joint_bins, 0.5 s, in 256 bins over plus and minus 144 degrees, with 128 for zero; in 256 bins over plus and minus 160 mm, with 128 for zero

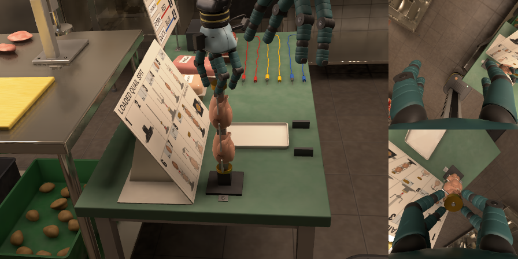R joints 103 -9 -115 47 -62 80 99, 543 55 288, 0 0 -100, -67 74 0, 29, tips 18 -23 131, 19 23 131, -19 23 131, -19 -23 131. L joints 133 66 -102 121 -81 108 -5, 408 301 472, 24 24 -94, 57 -82 -7, 112, tips 19 66 131, 19 -66 131, -19 -66 131, -19 66 131. Torso joints 771. Base. Camera 419 941 729, 18 -83 -53, -98 -16 -9

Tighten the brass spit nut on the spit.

137 140 130 149 129 128 135 135 128 116 128 128 140 128 128 140 128 128 116 128 128 128 128 128 128 128 128 255 128 128 128 128 128 128 128 128 128 128 128 128 128 128 128 128
